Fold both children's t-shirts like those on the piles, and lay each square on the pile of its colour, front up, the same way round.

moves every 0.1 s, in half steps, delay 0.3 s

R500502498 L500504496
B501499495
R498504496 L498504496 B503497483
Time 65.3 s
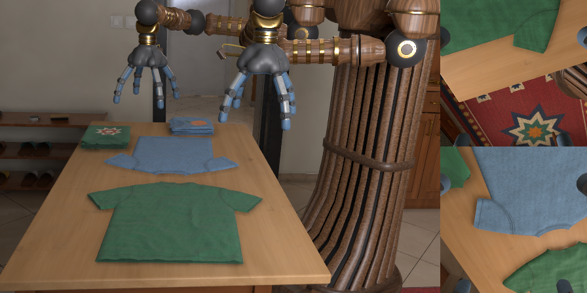C519 R446581629500600500550500414196t500390679i609500679m500609679r391500679e480523724 L533565531500600500449500586195t500610679i610500679m500390679r390500679e542539622

B507494468
B509491454
B511488443
B512486436
B513485433
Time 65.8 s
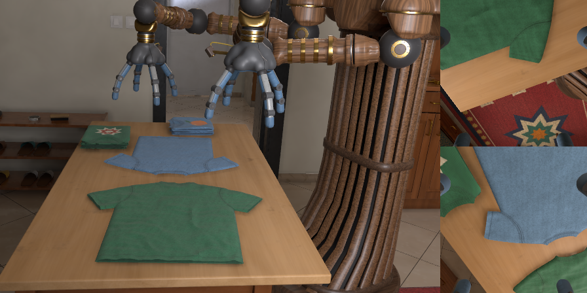C519 R442580643500600500544500410196t500390679i609500679m500609679r391500679e481523732 L521565539499600500455500589195t500610679i610500679m500390679r390500679e538539628

B512486433
B511487438
B510489447
B508492459
B505495473
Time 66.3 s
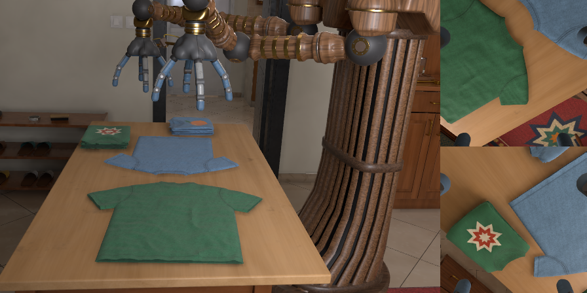C519 R433581697500600500521500402196t500390679i609500679m500609679r391500679e494523773 L484565576500600500479500598195t500610679i610500679m500390679r390500679e523539658

hold
hold
hold
hold
hold
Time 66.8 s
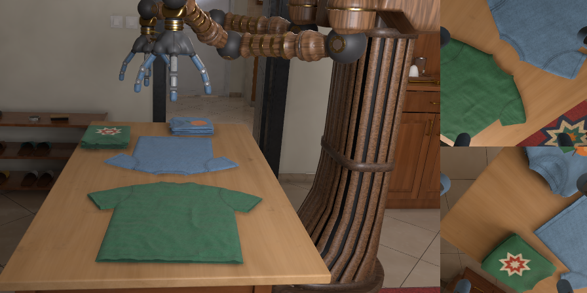C519 R433582722500600499510499400196t500390679i609500679m500609679r391500679e505523795 L471565597500600499490501599195t500610679i610500679m500390679r390500679e519539676

hold
hold
L501500506
hold
hold
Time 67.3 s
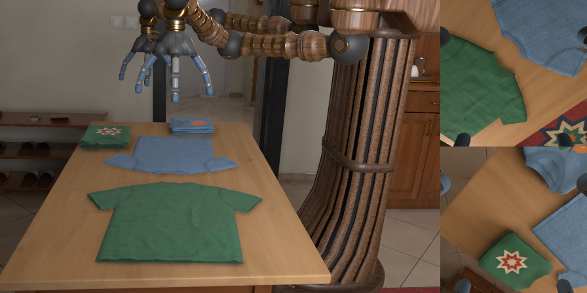C519 R433581719500600500511500401196t500390679i609500679m500609679r391500679e505522793 L472565593500600500489500599195t500610679i610500679m500390679r390500679e519539675

B500500500
hold
L499500494500502502500
L493498493500502504500
L488496495499504506500e498502498
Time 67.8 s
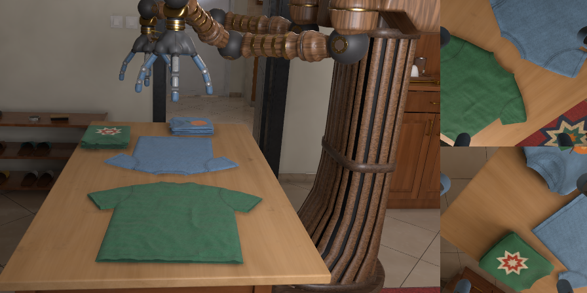C519 R433581720500600500510500401196t500390679i609500679m500609679r391500679e505523793 L472565595500600500489500599195t500610679i610500679m500390679r390500679e519539675

L484494495497506506500e497510494
L481494492497506508500e497508494
L477492490497508510500e497508494
L473490490495510512500e495514490
L469486491495512512500e493514487
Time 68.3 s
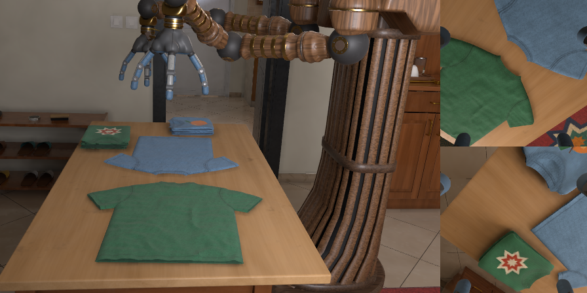C519 R433581719500600500510500401196t500390679i609500679m500609679r391500679e505523793 L468564593496600498493501600195t500610679i610500679m500390679r390500679e519540674

L465484491495512514500e493514487
L461484490493514515500e493516485
L457482492492516517500e492518481
L454480494492518517500e492518481
L454480496490520517500e492520479
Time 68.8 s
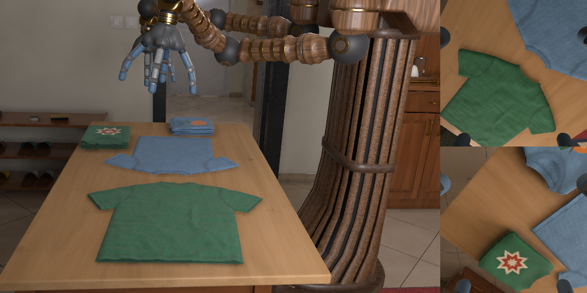C519 R433581719500600500510500401196t500390679i609500679m500609679r391500679e505523793 L458560591484599494503506600195t500610679i610500679m500390679r390500679e517544670

L452478500490522517500e492524477
L450480502490524517500e492522477
L447480507488528517500e492526475
L447482511488530517500e493530471
L446484517488530517500e493530469
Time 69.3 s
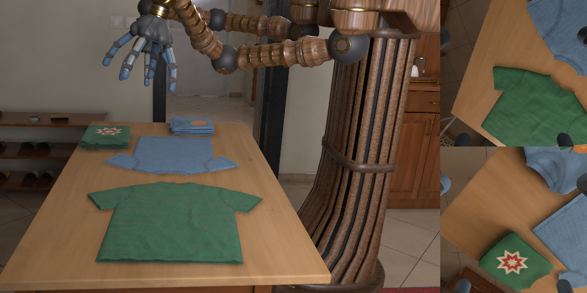C519 R433581719500600500510500401196t500390679i609500679m500609679r391500679e505523793 L444553590469594490521517596195t500610679i610500679m500390679r390500679e514551663

L448486521488532517500e495530469
L449490528487534515500e495532467
L449496534487536513500e495532465
L452504540487540513500e497534464
L456510546489542511500e499534464
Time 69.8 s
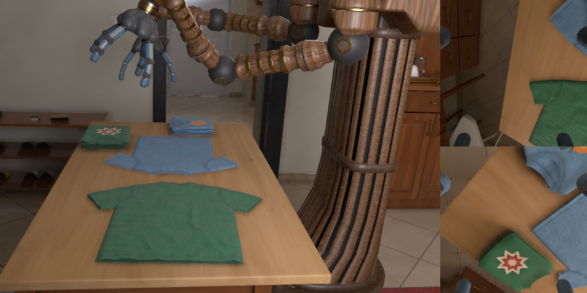C519 R433581719500600500510500401196t500390679i609500679m500609679r391500679e505523793 L429548594454588490541531585195t500610679i610500679m500390679r390500679e512560655

L459518551489542509500e499536462
L463528555489542507500e502538458
L469538555490544505500e504538456
L475550552492544503500e504538454
L482562541494542501500e505542446
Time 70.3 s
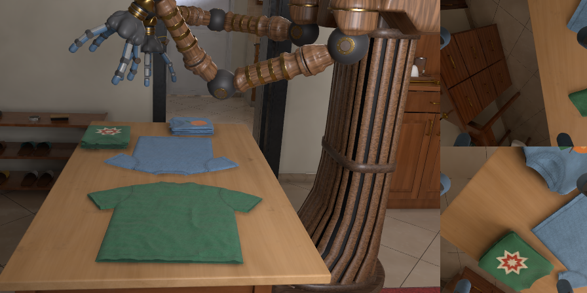C519 R433581719500600500510500401196t500390679i609500679m500609679r391500679e505523793 L414550608444583499568547557195t500610679i610500679m500390679r390500679e512571644

L490574521496540498500e508542436
L500582498498534496500e510542431
L508586479501528494500e512540429
L511584471503526492500e512536429
L512574475503526494500e512530429
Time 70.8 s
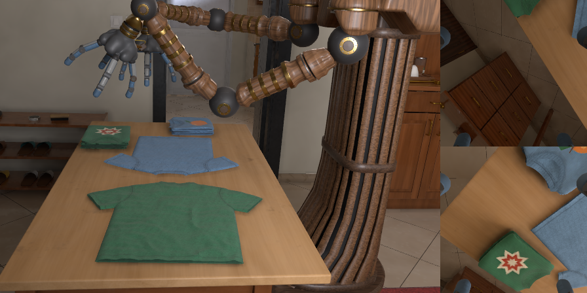C519 R433581719500600500510500401196t500390679i609500679m500609679r391500679e505523793 L408567620447584513584550523195t500610679i610500679m500390679r390500679e514583629

L511550493498534500500e508518434
L500506522493544507500e495492445
L490464549489550515500e478468458
L486438565482552518500e467452467
L488436569480552520500e465446469
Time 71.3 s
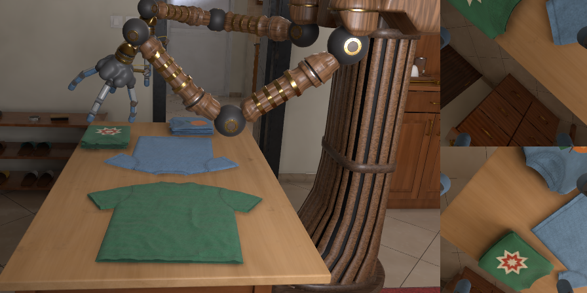C519 R433581719500600500510500401196t500390679i609500679m500609679r391500679e505523793 L410585617456586525588547496195t500610679i610500679m500390679r390500679e519594610

L492440566480550518500e469444469
L499452558478550516500e470444471
L503462553478548516500e473444469
L504472547479546514500e477446468
L509482539479546510500e479446470
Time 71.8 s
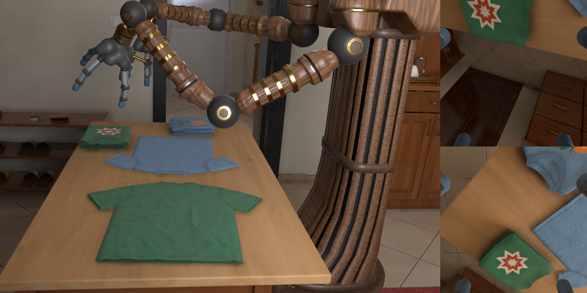C519 R433581719500600500510500401196t500390679i609500679m500609679r391500679e505523794 L406570636456584531566553447195t500610679i610500679m500390679r390500679e513584599

L511492533479544508500e481446470
L512500525479542506500e483446470
L513508515480540504500e485448471
L513516507480536502500e487448469
L514522501480534500500e489448471
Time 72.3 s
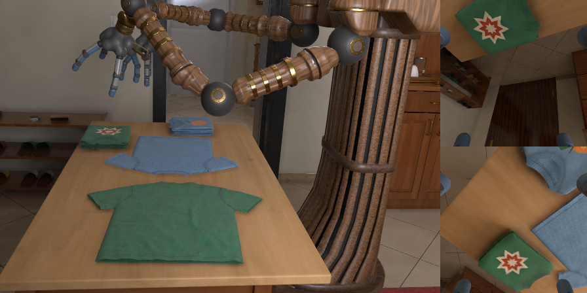C519 R433581719500600500510500401196t500390679i609500679m500609679r391500679e505523794 L408565648461587530530542414195t500610679i610500679m500390679r390500679e508572589

L515526493480532498500e490450473
L515530487482530496500e492454475
L516532481482528494500e492454479
L514534475485526493500e494452477
L513536469485524493500e496456480
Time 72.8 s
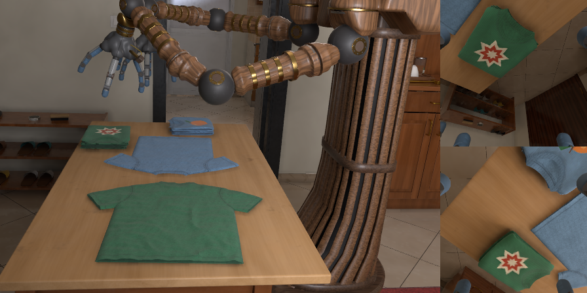C519 R433581719500600500510500401196t500390679i609500679m500609679r391500679e505523794 L412571649470593523498523403195t500610679i610500679m500390679r390500679e506560579

L515536463487522493500e498462480
L516536461487520491500e500460480
L514534457489518491500e497460484
L514534457489516491500e499464486
L514532455491514491500e499470488
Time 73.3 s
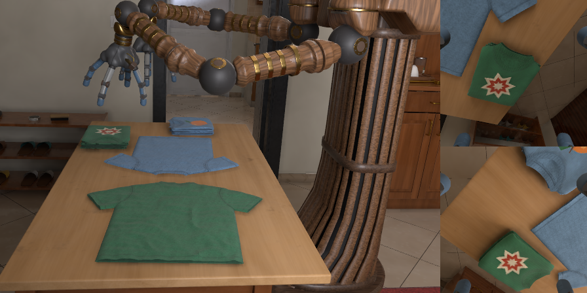C519 R433581719500600500510500401196t500390679i609500679m500609679r391500679e505523794 L415581641481597514476509403195t500610679i610500679m500390679r390500679e506551570

L512530455491512491500e499468490
L512528455491512491500e501468490
L512524459493510493500e501474492
L513526463495510493500e498478496
L511526469495510493500e498478500
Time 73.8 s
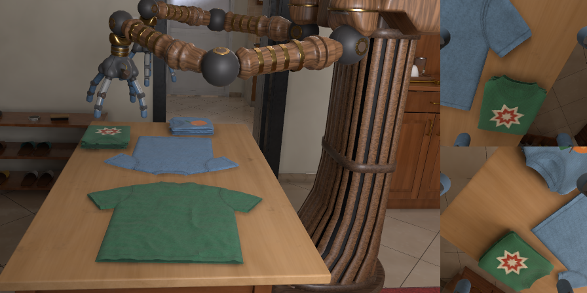C519 R433581719500600500510500401196t500390679i609500679m500609679r391500679e505523794 L419591629491599506463502407195t500610679i610500679m500390679r390500679e508543562

L508522475497508494500e495484506
L510522481496508496500e495486506
L510520483496508496500e497490506
L507516487498506498500e495492508
L505514488498504498500e495492510
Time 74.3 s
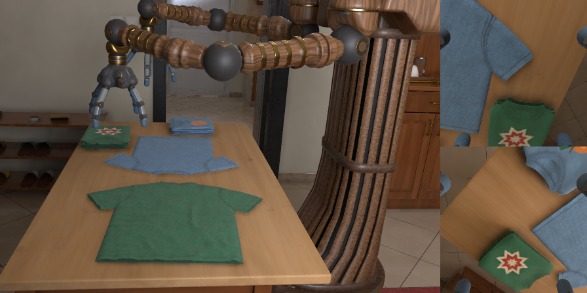C519 R433581719500600500510500401196t500390679i609500679m500609679r391500679e505523794 L422597620497600502454500411195t500610679i610500679m500390679r390500679e509538558

L505510490500504498500e495488508
L505508494500504498500e495492510
hold
hold
hold
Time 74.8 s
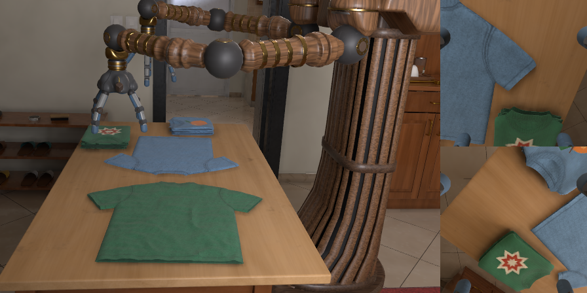C519 R433581719500600500510500401196t500390679i609500679m500609679r391500679e505523794 L423601617500600500449500414195t500610679i610500679m500390679r390500679e510536557

hold
L502502496
L505502494
hold
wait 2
R502502496500492500500t500503500i497500500m500497500r503500500 L502502500t500497500i497500500m500503500r503500500
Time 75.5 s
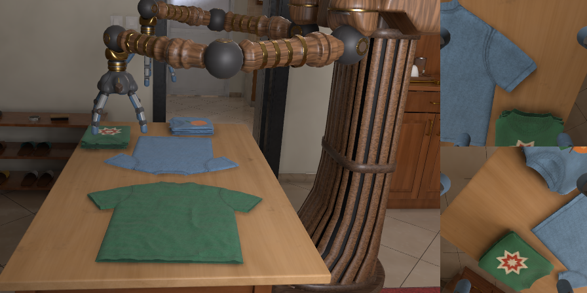C519 R433581719500600500510500401196t500390679i609500679m500609679r391500679e505523794 L423601617500600500449500414195t500610679i610500679m500390679r390500679e510536557

R503506494500486500500t500509500i491500500m500491500r509500500 L502504500t500491500i491500500m500509500r509500500
R503508492500482500500t500512500i488500500m500488500r512500500 Lt500488500i488500500m500512500r512500500
R503508492500478500500t500510500i489500500m500489500r511500500 L500504500t500490500i489500500m500511500r511500500
R503508492500476500500t500507500i489500500m500489500r511500500 L500506500t500493500i489500500m500511500r511500500
R501508490500476502500t500505500i489500500m500489500r511500500 L502506500t500495500i489500500m500511500r511500500
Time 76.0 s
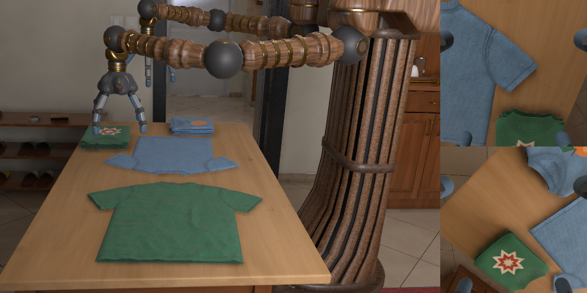C519 R433582719500600500518500402187t500397679i603500679m500603679r397500679e505523793 L423602617500600500449500414186t500603679i603500679m500397679r397500679e510536557

R501510490502474502500t500505500i489500500m500489500r511500500e492498495 L502506500t500495500i489500500m500511500r511500500
R503510490502472500500t500506500i489500500m500489500r511500500e492498495 L500506500t500494500i489500500m500511500r511500500
R503512488500470500500t500508500i489500500m500489500r511500500e492504495 L500506500t500492500i489500500m500511500r511500500
R501512488500468500500t500508500i489500500m500489500r511500500e492508495 L500506502t500492500i489500500m500511500r511500500
R501508488500468500500t500509500i489500500m500489500r511500500e495504493 L500502502t500491500i489500500m500511500r512500500e493498515
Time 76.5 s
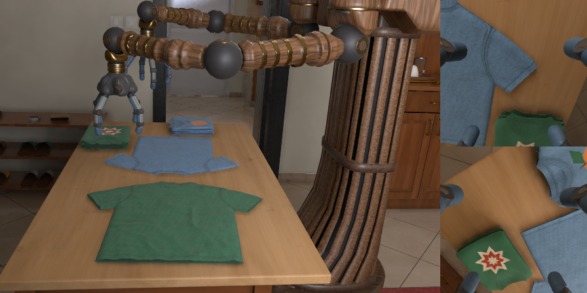C519 R433584717500600500541500409157t500409679i585500679m500585679r415500679e504525792 L423603617500600500449500414157t500591679i586500679m500414679r414500679e509536558

R503512488500468500500t500509500i489500500m500489500r511500500e495506493 L502506502t500491500i488500500m500512500r512500500e495496514
R501512488500466500500t500509500i488500500m500488500r512500500e495508493 L502508502t500491500i488500500m500512500r512500500
R503514488500466500500t500509500i488500500m500488500r512500500e495508493 L500508502t500491500i488500500m500512500r512500500
R501514488500466502500t500509500i488500500m500488500r512500500e496504496 L498506502500500502500t500491500i488500500m500512500r512500500
R501512488500466502500t500511500i487500500m500487500r513500500 L500506502t500489500i488500500m500512500r512500500
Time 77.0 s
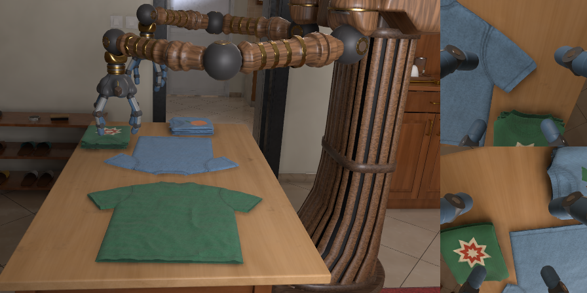C519 R433587714500600500567500426127t500422679i569500679m500569679r431500679e503526791 L422605618500600500449500414127t500578679i569500679m500431679r432500679e509537559

R503510488500468500500t500512500i487500500m500487500r513500500 L502506500t500488500i487500500m500513500r513500500
R503512488500468500500t500512500i487500500m500487500r513500500 L500506500t500488500i487500500m500513500r513500500
R503512488500468500500t500513500i487500500m500487500r513500500 L500506500t500487500i487500500m500513500r513500500
R501512488500468500500t500513499i487500499m500487499r513500499 L500506502t500487500i487500500m500513500r513500500
R501510490500470500500t500513499i488500499m500488499r512500499 L500506502t500487500i488500500m500512500r512500500
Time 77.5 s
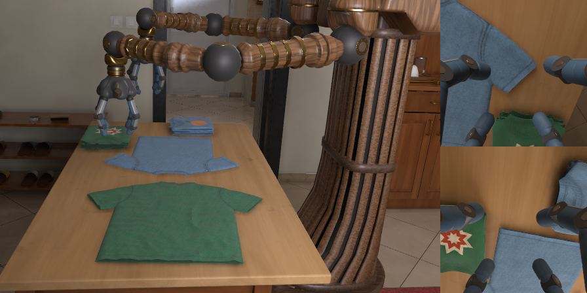C519 R433591711500600500586500449096t500437679i552500679m500552679r448500679e502528789 L422606619500600500449500414096t500563679i552500679m500448679r448500679e509538559

R503510490500472502500t500513500i494500500m500494500r506500500e496496496 L502506500t500487500i494500500m500506500r506500500
R503510490500472502500t500511500i496500500m500496500r504500500 L502506500t500487499i495500499m500505499r505500499e495496512
R503508490500474500500t500508500i499500500m500499500r501500500 L500504500t500497499i494500498m500506498r506500498e495492514
R503508490500476500500t500504498i489500496m500489496r511500496 L500502500t500492497i484500494m500516494r516500494
R503512492500478500500t500502500i499500500m500499500r501500500 L502508500t500496500i499500500m500501500r500500501
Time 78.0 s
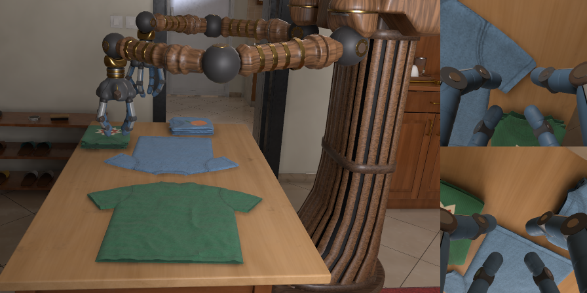C519 R433594708500600500598500480056t500459679i534500679m500534679r466500679e501530787 L421608620500600500449500414055t500541679i535500679m500465679r466500679e508540560

R501506494500482500500t500502499i497500499m500497499r503500499 L500504500t500494499i495500498m500505498r505500498
R503506494500486500500t500509497i491500496m500491496r509500496 L502504500t500502502i508500503m500492503r492500503
R503504494500490502500t500502501i503500501m500503501r497500501 Lt500500501
Rt500502500i497500499m500497499r503500499
Rt500497502i507500503m500507503r493500503
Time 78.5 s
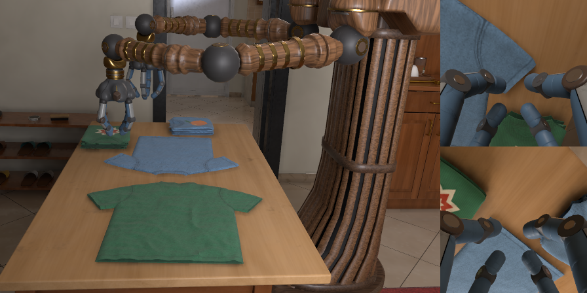C519 R433596707500600500600500501044t500466678i529500678m500529678r471500678e500530786 L420609620500600500449500414038t500532678i526500677m500474677r474500677e508539561

hold
Ri505500502
hold
R504500496
hold
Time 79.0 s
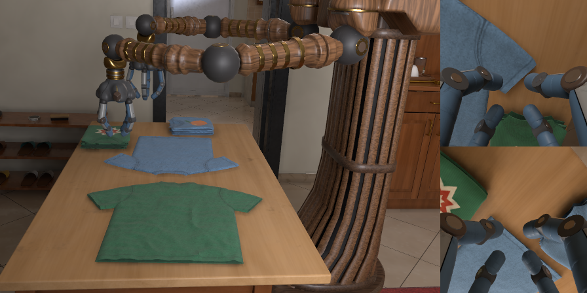C519 R433597706500600500600500504043t500468678i531500678m500531678r469500678e500531786 L420609620500600500449500414044t500532679i532500679m500468679r468500679e508540561

hold
hold
R503508486500506500500 L500506500
R502518474502512500500 L500510500
R501524468502516500500 L500514502
R501524468500518500500 L498516502
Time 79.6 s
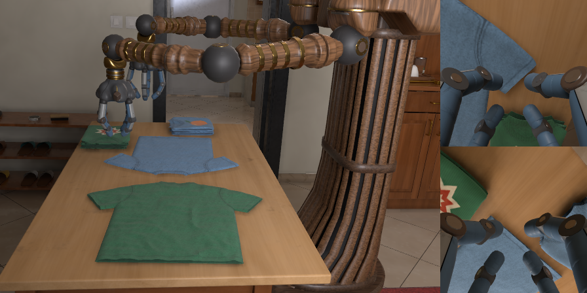C519 R433597706500600500600500504044t500468678i532500679m500532679r468500679e500531786 L420609620500600500449500414045t500532679i532500679m500468679r468500679e508540561

R501526468500520500500 L498516504
R501528468500522500500 L497516506
R503532470500524500500 L498520504
R502532472500524500500 L498522502
R502532476500524500500 L500522502
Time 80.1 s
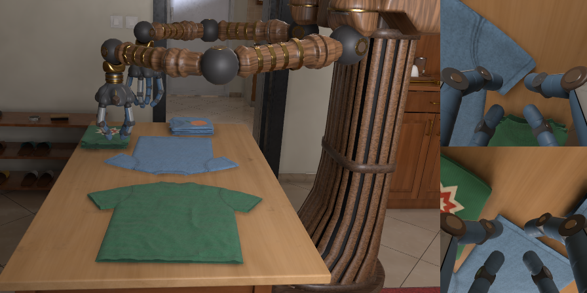C519 R433603697500600500599500487044t500468678i532500679m500532679r468500679e497534780 L419613622500600500449500414045t500532679i532500679m500468679r468500679e507541563

R502534478500526500500 L500522504
R502536480500526502500e493512483 L500522504
R501534484500526502500e495514486 L498524504
R501534488500526500500e497518488 L498524502
R501536490500526500500 L500524502
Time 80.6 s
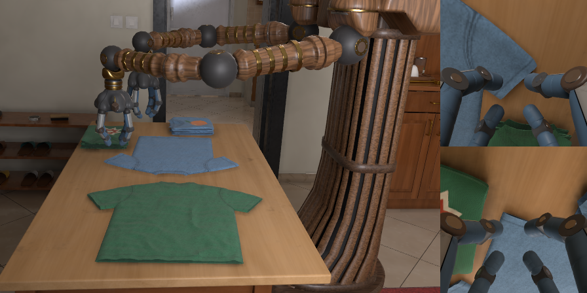C519 R433613691501600500593499463044t500468678i532500679m500532679r468500679e495541774 L418619623500600500449500414045t500532679i532500679m500468679r468500679e507545566

R501534492500526500500 L502524500
R503532492500524500500 L502524500
R505532494502522502500 L502524500502498500500
R502532498502518502500 L500522500
R502530498500510500500 L500520498
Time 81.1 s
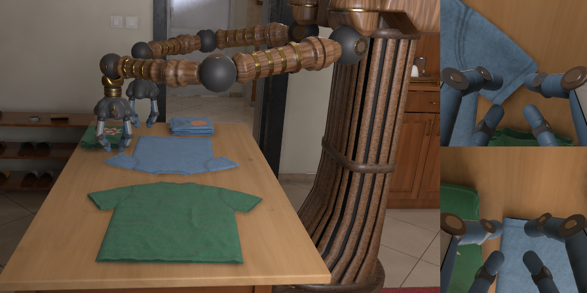C519 R433622688501600500580499441044t500468678i532500679m500532679r468500679e494545771 L417626624500600500449500414045t500532679i532500679m500468679r468500679e507548568

R502528498 L502518498e493498515
R502524498 L502516500
R502518498 L502514500
R502512498
hold
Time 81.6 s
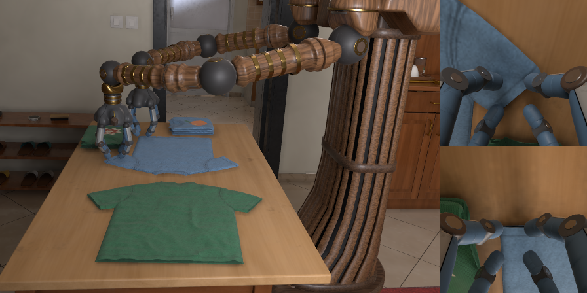C519 R433631688501600500573499432044t500468678i532500679m500532679r468500679e495551770 L417631624500600500450500414045t500532679i532500679m500468679r468500679e507551569

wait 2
L502502498
R502504500
R502506500 L502504498
R502506498
R502504498
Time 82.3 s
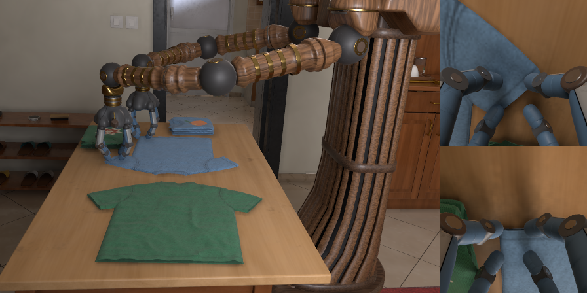C519 R433633688501600500574500432044t500468678i532500679m500532679r468500679e495552770 L417633624500600500450500414045t500532679i532500679m500468679r468500679e507551569

R502506498 L502502498
R502506498 L504506498
R502506498r499500500 L504506498
Rm500501501r499500501 L502506498
R502506500m500502501 L500506498
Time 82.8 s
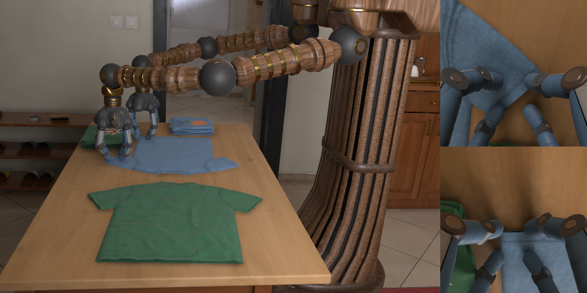C519 R433634688501600500574500432044t500468678i532500679m500531678r468500679e495553770 L417633624500600501450500414045t500532679i532500679m500468679r468500679e507551570

Rr498500501
L502506498
Rm500503501
Rm500503502
Lt500501501
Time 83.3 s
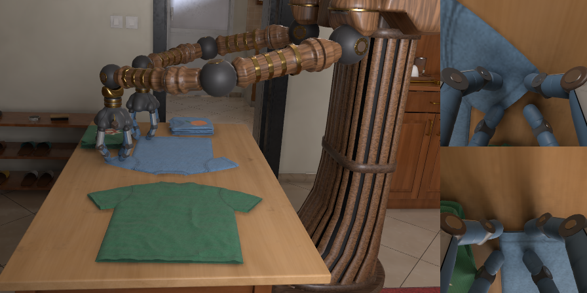C519 R433634688501600500574499432044t500468679i532500679m500531678r468500679e495554770 L417634624500600500450500414044t500532679i532500679m500468679r468500679e507552570

hold
Rr497500501
Rm500504502
Lt500502500
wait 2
Ri499500500m500503502r499500501 Lt500501501i500500501m500501500r502500500
R502508498t500502500i497500499m500498500r502500500 Lt500498499i496500498m500504498r505500498
Rt500500501i499500500m500501500r500500501 L504506496t500493497i489500495m500511495r512500495
R504506496t500501500i498500500m500499500r502500500 Lt500486494i480500491m500520491r520500490
Rt500506497i490500496m500490496r510500496 Lt500483491i475500487m500525487r525500486
Rt500513494i481500491m500482492r519500491 L504502498t500485492i478500487m500522487r522500487
R504504498t500519490i473500485m500473486r527500485 L506502497t500490495i486500492m500514492r513500493
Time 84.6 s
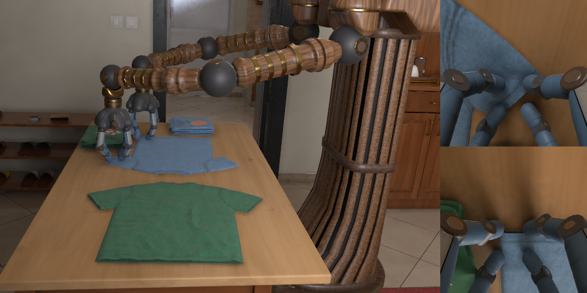C519 R433634687501600499574499432042t500469679i530500678m500530678r469500678e495554770 L417634624500600500450500414038t500530677i528500677m500472677r473500677e507552570

R504502496t500517491i476500486m500476486r523500486 L506502497t500493498i492499496m500510495
R506502497i485500491m500484490r515500491 L504504496t500493497i492498496m500511494
R504504496t500507497i488502493m499486492 L504506496t500492496i492498496m499513493r512500494
R504506496t500507497m499486492 L504506496i491498495
R504506496i488502493m499485492r514502492 L504506496t500491496i491498495m499514492r513500493
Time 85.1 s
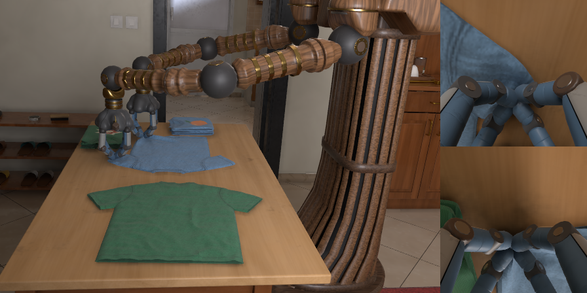C519 R434635687501600500574500432007t500485671i510498669m501512670r488498670e495554769 L418635624500600500450500414006t500515672i507502667m501489670r491500669e507553569

R504506496t500508496i487502492m499485491r515502491 L506508497t500490495i490498494m499515490r513500491
R504506496 L506508497m499516490r514500491
Rt500509495i486502491m499484490r516503490 L506508497i489498494m499517490
R504506496 L506508497t500490495
Rt500509495i485502491 L507508495t500489494i489498493m499517489r515501490
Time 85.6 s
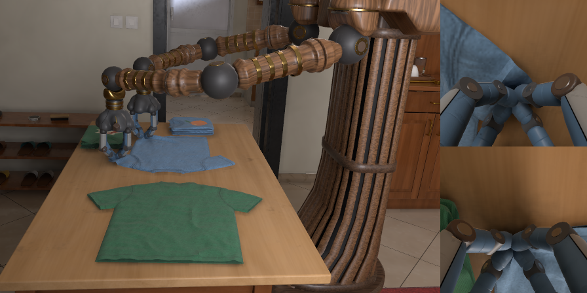C519 R434635686501600500573500432005t500486672i509498670m501511671r489497670e495554769 L418635623499600500450500414005t500514672i506502668m501489671r491499670e508553568

R506506497 Lm499518489
Rm498484489r517503490 L507508495i488498492m499518488
R504506496t500510494i485502490m498483489
R505506494 L506508497r516501489
R507506495i484502490r517503489 L506508497
